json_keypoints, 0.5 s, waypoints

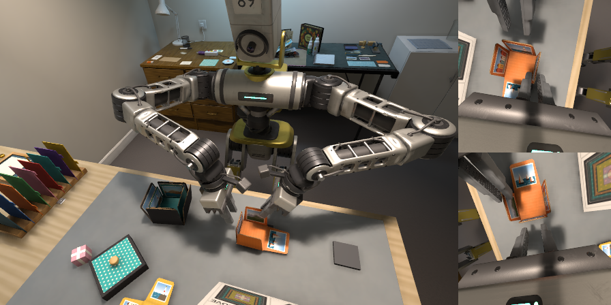R 462 -3 103, 5 27 -96, 100 -3 5, 26. L 418 85 81, 13 -47 -87, -99 3 -16, 14. Base. Camera 771 114 634, -70 -24 -68, -26 96 -7
{"right": {"points": [456.0, -34.6, 218.1, 439.1, -2.0, 101.6, 485.1, -3.3, 103.6]}, "left": {"points": [402.3, 141.0, 185.9, 400.9, 85.1, 78.4, 434.3, 84.3, 83.7]}, "base": [0.0, 0.0, 0.000]}

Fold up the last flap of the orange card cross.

{"right": {"points": [407.2, -14.3, 219.3, 396.9, 31.9, 106.7, 442.7, 30.6, 111.3]}, "left": {"points": [414.4, 167.3, 197.6, 408.6, 121.4, 85.5, 442.2, 120.4, 89.3]}, "base": [-0.2, 0.0, 0.000]}
